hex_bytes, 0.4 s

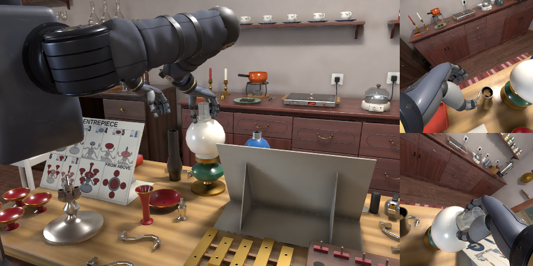R 5 280 1127, 8 99 12, 78 -14 62, 49, tips 15 12 124, 21 76 125, 4 77 125, -12 69 121, -28 73 109. L -160 293 1264, 36 91 -19, -48 0 -88, 64, tips 15 -7 125, 21 -86 125, 4 -86 125, -12 -87 122, -27 -89 109. Base. Camera 571, -1 29 96, 100 2 0

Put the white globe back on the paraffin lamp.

80483982987A805804A378008008008008008008097FC7F3800800800800800800800800800800800800563800800800800800800800800800800800800800800800800800800
